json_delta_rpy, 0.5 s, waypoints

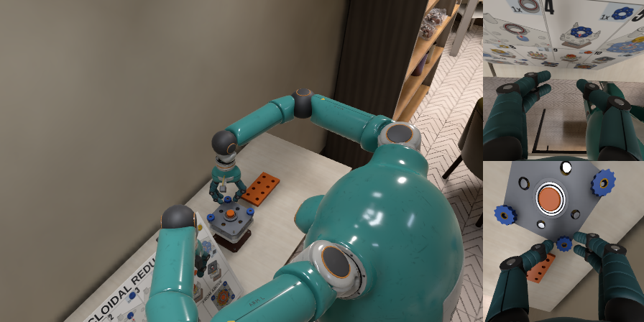R 455 -7 126, 0 1 -100, 85 53 0, 30, tips 0 -24 145, 12 23 147, -12 23 147. L 313 322 218, -1 -1 -100, -1 -100 1, 39, tips 0 29 145, 12 -27 147, -12 -27 147. Base. Camera -83 642 1082, 43 -59 -69, -82 -58 -2

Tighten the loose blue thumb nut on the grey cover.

{"right": {"position": {"x": 1.2, "y": -1.6, "z": 0.0}, "rotation": {"roll": 0.0, "pitch": -0.4, "yaw": 58.1}, "thumb": {"thumb_x": 0.0, "thumb_y": -0.1, "thumb_z": 0.0}, "index": {"index_x": 0.0, "index_y": -0.5, "index_z": 0.0}, "middle": {"middle_x": 0.0, "middle_y": -0.1, "middle_z": 0.1}}, "left": {"position": {"x": 0.6, "y": 0.1, "z": 0.5}, "rotation": {"roll": 0.5, "pitch": -0.1, "yaw": 0.6}, "thumb": {"thumb_x": 0.0, "thumb_y": 0.0, "thumb_z": -0.1}, "index": {"index_x": 0.0, "index_y": 0.5, "index_z": -0.1}, "middle": {"middle_x": 0.0, "middle_y": 0.6, "middle_z": -0.1}}, "base": {"forward": -0.1, "left": 0.2, "turn_left": 0.0}}
